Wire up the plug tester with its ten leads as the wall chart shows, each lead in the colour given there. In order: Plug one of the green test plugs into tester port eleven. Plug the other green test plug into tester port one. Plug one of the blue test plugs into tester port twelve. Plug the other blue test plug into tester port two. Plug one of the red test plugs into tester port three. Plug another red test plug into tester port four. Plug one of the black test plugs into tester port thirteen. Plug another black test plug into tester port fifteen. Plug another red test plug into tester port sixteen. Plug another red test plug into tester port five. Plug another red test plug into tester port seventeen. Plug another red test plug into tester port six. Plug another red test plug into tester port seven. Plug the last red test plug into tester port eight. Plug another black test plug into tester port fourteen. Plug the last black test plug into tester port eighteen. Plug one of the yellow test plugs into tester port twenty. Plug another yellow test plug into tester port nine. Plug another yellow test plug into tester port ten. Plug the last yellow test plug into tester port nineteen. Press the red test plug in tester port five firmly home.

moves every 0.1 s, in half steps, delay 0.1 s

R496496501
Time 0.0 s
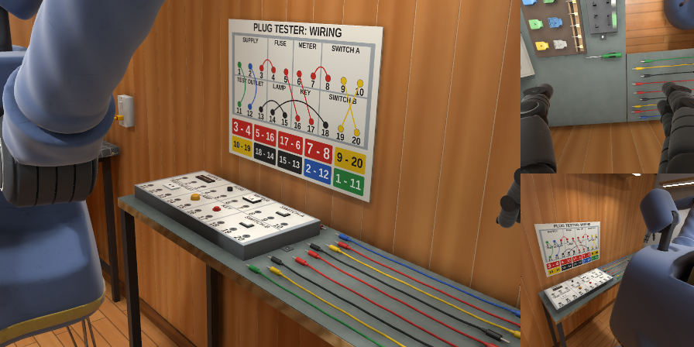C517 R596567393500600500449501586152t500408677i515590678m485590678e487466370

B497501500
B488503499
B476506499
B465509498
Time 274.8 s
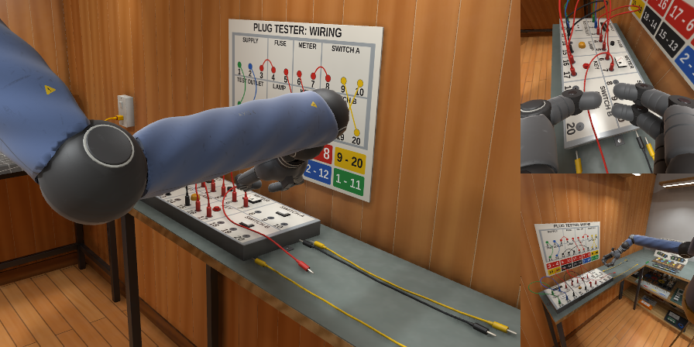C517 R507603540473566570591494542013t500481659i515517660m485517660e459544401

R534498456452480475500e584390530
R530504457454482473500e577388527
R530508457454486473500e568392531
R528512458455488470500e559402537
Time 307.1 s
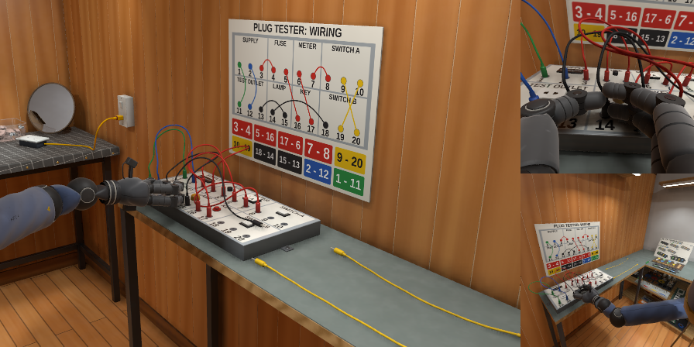C517 R449624594577517562563498422000t500487660i515503660m485512661e374596433

R496500501
R496498501
hold
hold
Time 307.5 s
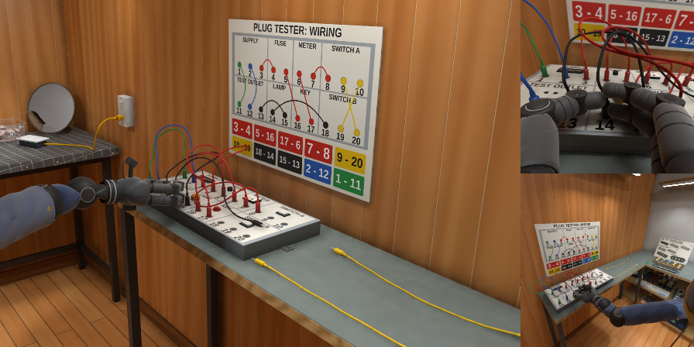C517 R449624594577517562563498422000t500487660i515503660m485512661e374596432

Rt500511493i500494496m500490495
Rt500505496i500502498m500496497
Rt500497499i500511500m500503499
Rt500495500i500513501m500505500
Rt500494500i500512501m500505500
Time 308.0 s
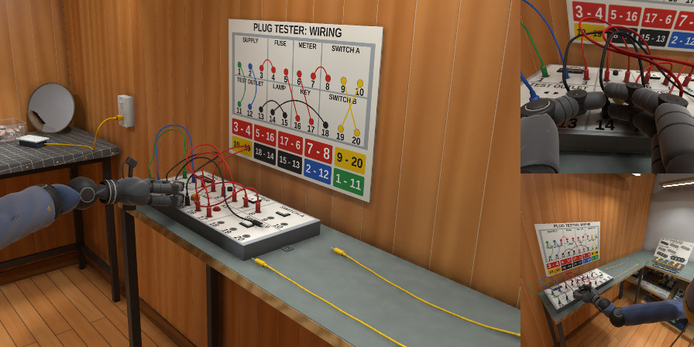C517 R449624594577517562563498422003t500486659i515509659m485513660e374596432

Ri500506501
Ri500502500
R498498500t500499500
hold
R496496499
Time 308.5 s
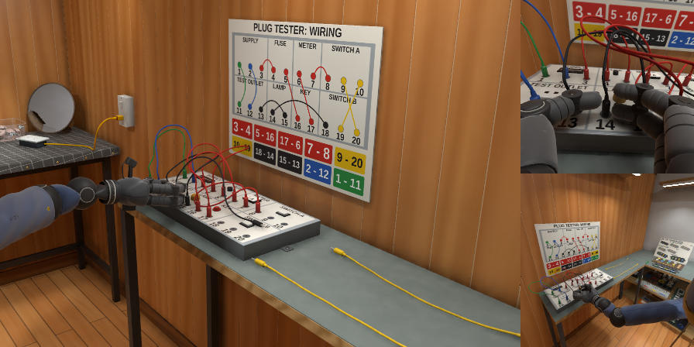C517 R449624594577517562563498422014t500481658i515517660m485517660e374596432

R491494496
R488490492
R484484489t500501500
R479478486
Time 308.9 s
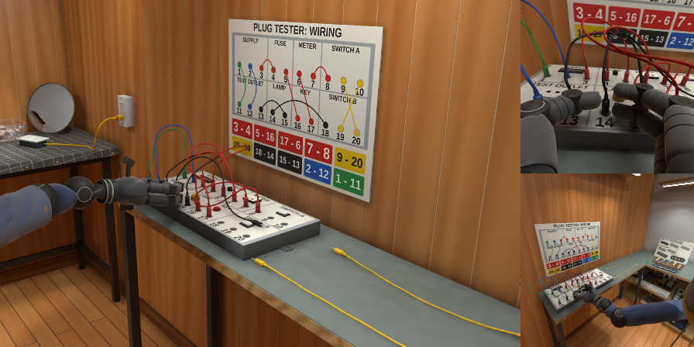C517 R446622592577517562563498422013t500481659i515517660m485517660e373596430

R469470476e492500471
R458458464e490500459
R469452457496506501500
R500450461486518503500
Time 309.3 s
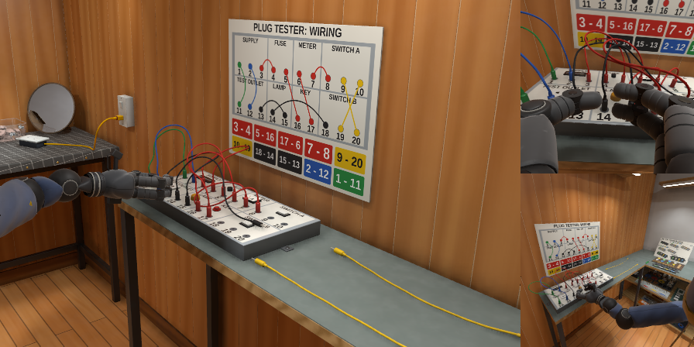C517 R440613584578519560561497421013t500482659i515517660m485517660e370597423

R527456470475528507500
R541466480467534511500
R548472484464536515500
R554474485462532522500e473490640
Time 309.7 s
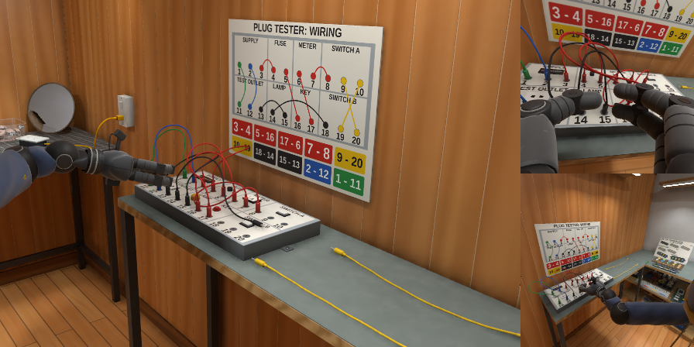C517 R450607578586537535544482412013t500482659i515517660m485517660e361597439

R562472483459522529500e498482633
R567474480458508535500e546476615
R567474480460492537500e570476586
R567476480462474534500e559480561
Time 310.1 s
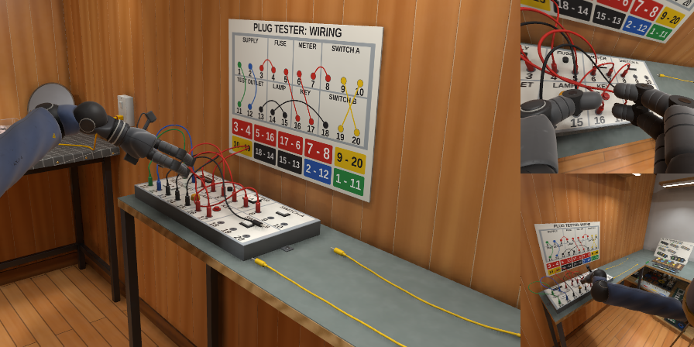C517 R463603574575563521550468420013t500482659i515517660m485517660e368594459

R562482481467460531500e562482532
R554486483471452526500e589484498
R548486486474448522500e597484476
R545490489477444519500e573488467
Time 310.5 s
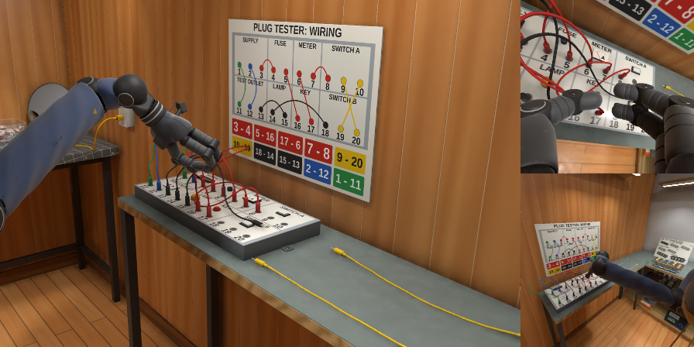C517 R473601571556578528576465445013t500482659i515517660m485517660e384591460

R542492487477440517500e523498483
R538492486478436513500e476502515
R532492487480436510500
R529496490481436506500
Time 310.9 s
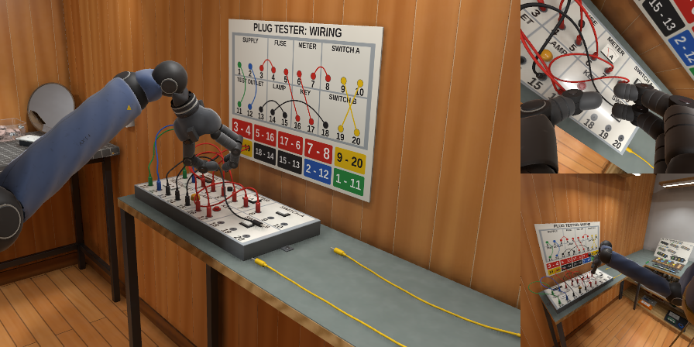C517 R482600568531589534595468496013t500482659i515517660m485517660e387590460

R531496492480434504500
R531498492480434502500
R531498492480434500500
R529498492479432498500
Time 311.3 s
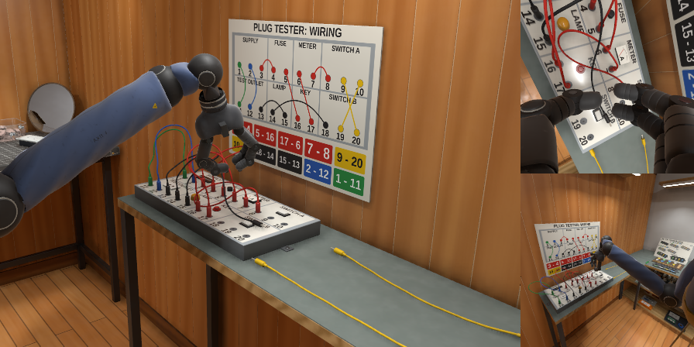C517 R487601567515593532587472540013t500482659i515517660m485517660e386587470

R527496494481432496500
R525498495483432495500
R524498495482430493500
R524498495484430491500
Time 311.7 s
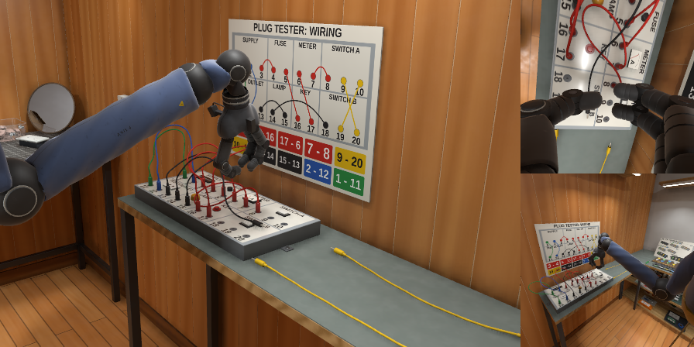C517 R493601565503597524555478581013t500482659i515517660m485517660e394583476

R523498493485430489500
R523500493485430489500
R523500493487430486500
R521500494491428486500e525490501
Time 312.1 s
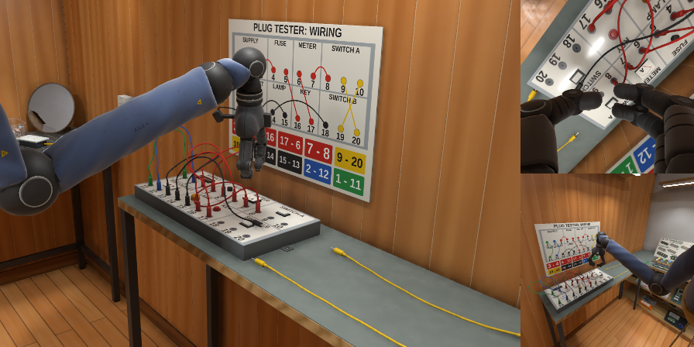C517 R498602563501599515505485599013t500482659i515517660m485517660e399580478

R519502494493428483500e518494498
R521502494494428483500
R523506493495434485500
R527512491497446486500
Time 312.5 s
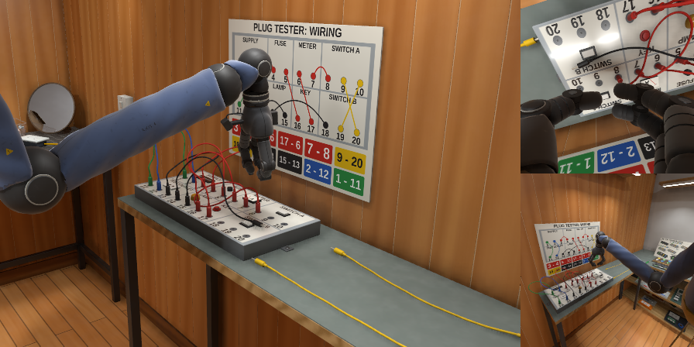C517 R503603562505599512454491588013t500482659i515517660m485517660e401579478

R523522491498464490500
R513532495
R506528499
R500514500502500500500
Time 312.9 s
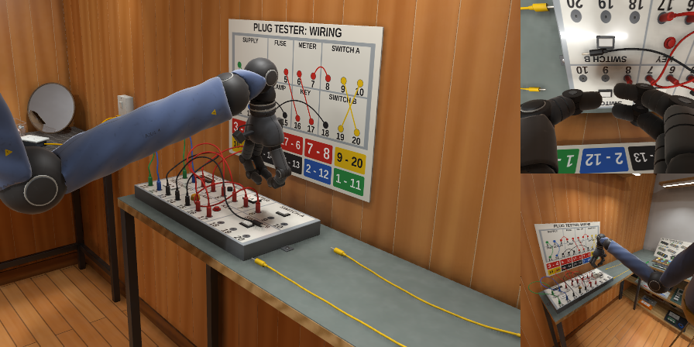C517 R507610560507599513440494580013t500482659i515517660m485517660e401580477

hold
R496496501
hold
R495496495500506498500
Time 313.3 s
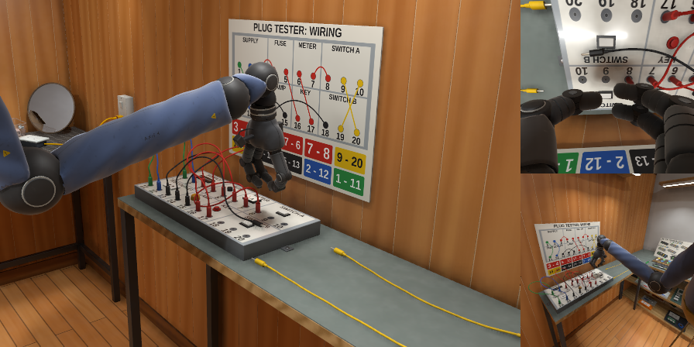C517 R507610560507599513440493580013t500482659i515517660m485517660e400580478

R487496486500516498500
R483496479500532500500
R484496481500548500500
R487498484500560500500
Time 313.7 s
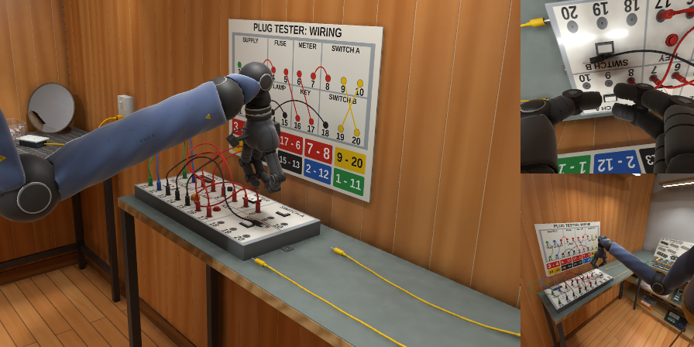C517 R505609557510599511459494591013t500482659i515517660m485517660e400582471

R487498488500568500500
R489496488500572500500
R490496490502572500500
R490498492502572502500
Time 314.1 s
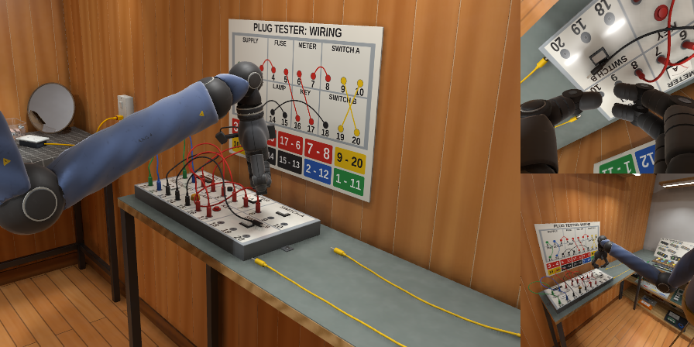C517 R503609554515599505509494599013t500482659i515517660m485517660e406583461

R490498492500572502500
R490496492500570500500
R493496493500564500500
R491496494500550502500e535484491
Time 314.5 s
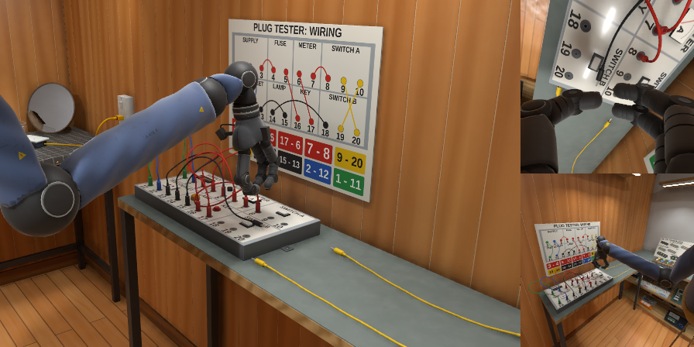C517 R502609552516599496560494580013t500482659i515517660m485517660e415580456

R492496491500534502500
R492496491500518500500
hold
hold
